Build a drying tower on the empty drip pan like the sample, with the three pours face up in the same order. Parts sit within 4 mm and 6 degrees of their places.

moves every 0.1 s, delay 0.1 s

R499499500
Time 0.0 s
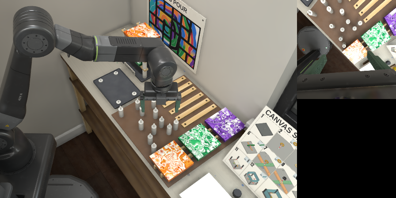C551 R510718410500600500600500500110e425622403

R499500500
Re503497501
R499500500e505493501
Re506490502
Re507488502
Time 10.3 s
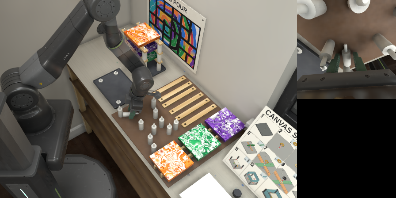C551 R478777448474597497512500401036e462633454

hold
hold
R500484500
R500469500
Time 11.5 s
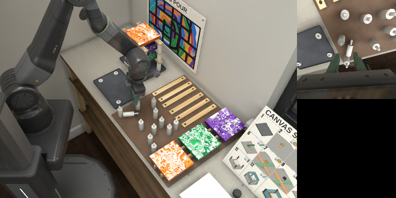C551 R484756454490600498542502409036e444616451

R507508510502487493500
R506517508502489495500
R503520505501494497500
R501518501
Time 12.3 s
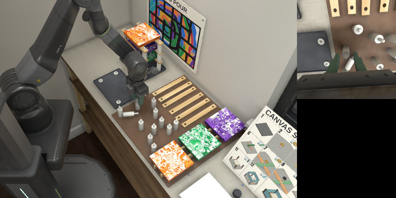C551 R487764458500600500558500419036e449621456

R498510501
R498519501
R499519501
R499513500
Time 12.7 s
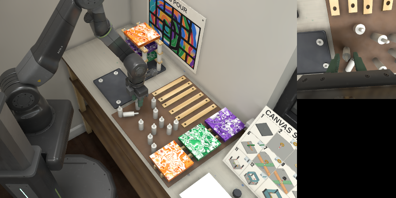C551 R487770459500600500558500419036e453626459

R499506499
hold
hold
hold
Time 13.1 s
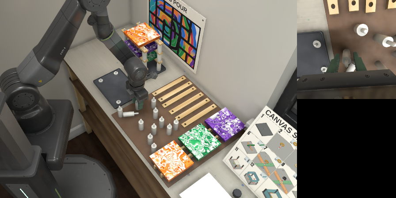C551 R487772459500600500558500419036e454627459

R499499500500499500464
hold
hold
hold
hold
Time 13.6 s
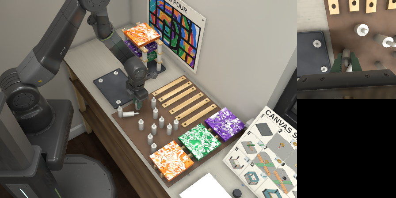C551 R487772459500600500559500419021e454627459

hold
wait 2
R499486500
R498473503
R493470511
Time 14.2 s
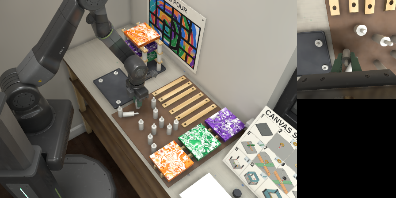C551 R487767459500600500559500419020e450623457

R488474520
R483476530
R479479537
R477487541
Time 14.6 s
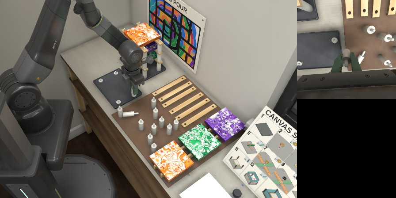C551 R480756472500600500559499419020e438615461

R476494542
R476498543
R476500544
R476502544
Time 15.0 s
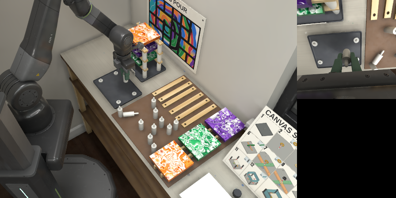C551 R470755491500600499559499419020e429615470

R476503543
R477504541
R479505538
R483504529
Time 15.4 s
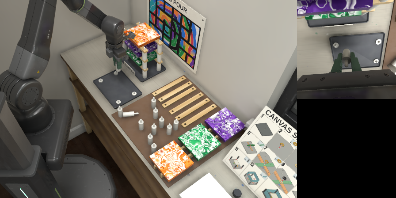C551 R460757509500600499559499419020e422619480

R488503519501500500500
R494501509
hold
hold
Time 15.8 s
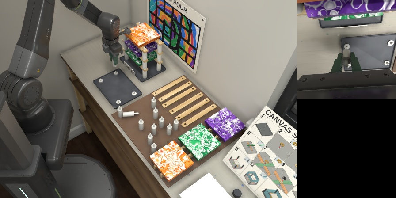C551 R457758515500600500559500419020e420620483

hold
hold
R499499498
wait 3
R500512498
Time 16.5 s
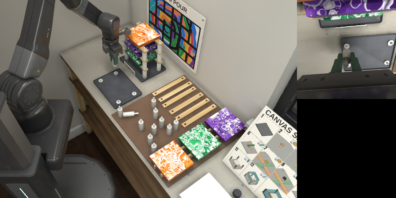C551 R457758515500600500559500419020e420620483

R500523498
R500525499
R499520499
R499515498
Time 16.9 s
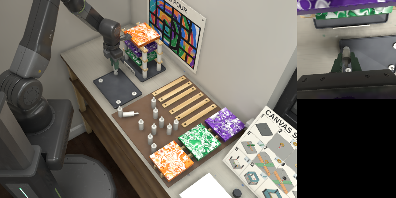C551 R457768514500600500559500419020e424627489

R499511499
R499506499
hold
R499501499
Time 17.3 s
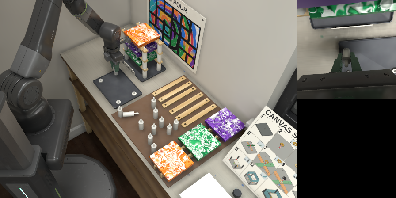C551 R457771514500600500559500419020e425628490

hold
hold
hold
hold
R499499499500500500515
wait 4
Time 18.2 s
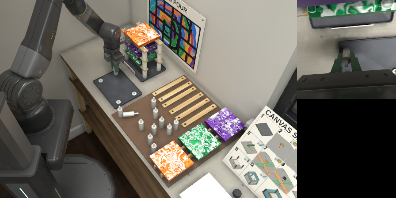C551 R457771514500600500559500419028e425628490

hold
hold
hold
R499484499
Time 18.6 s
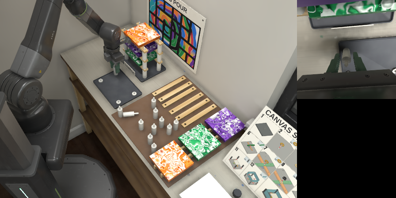C551 R457771514500600500559500419035e425629490

R500467499
R501456496
R503453492
R508461486
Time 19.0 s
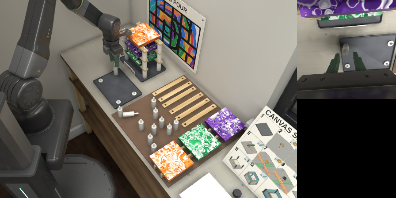C551 R458754513500600500559500419035e420617480

R514474479
R522488470
R527499463
R529504459
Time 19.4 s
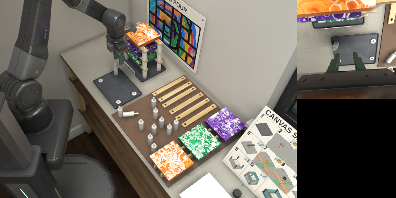C551 R467747501500600500559500419035e423613470

R529505458
R529505458
R529505458
R529505458
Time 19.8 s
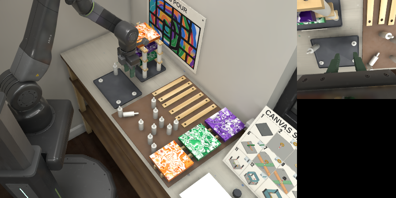C551 R481750482500600500559501419035e433614463

R530504458
R530504458
R529505458
R529505459
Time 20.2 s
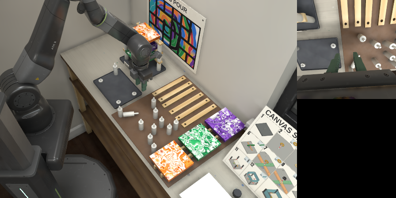C551 R494752464500600501559501419035e444616454

R528505459
R525504463
R521505470
R513513482
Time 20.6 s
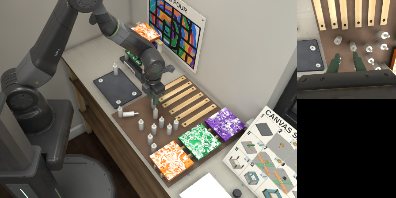C551 R506755448500600501559501419035e452620445

R505521492
R500523498
R499519500
R499511501
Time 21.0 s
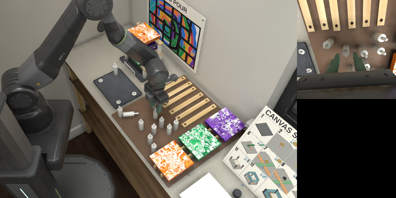C551 R507764446500600500559500419035e459626446

hold
R499499500
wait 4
R499500501
hold
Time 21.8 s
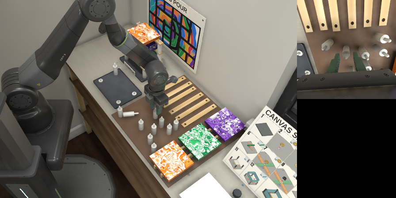C551 R507765446500600500559500419035e459627446

hold
hold
R499509501
R499518501
R499518501
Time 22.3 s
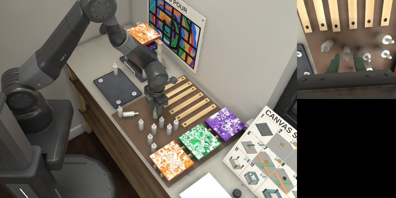C551 R507769446500600500559500419035e461630447

R499512500
R499506500
hold
R499499500
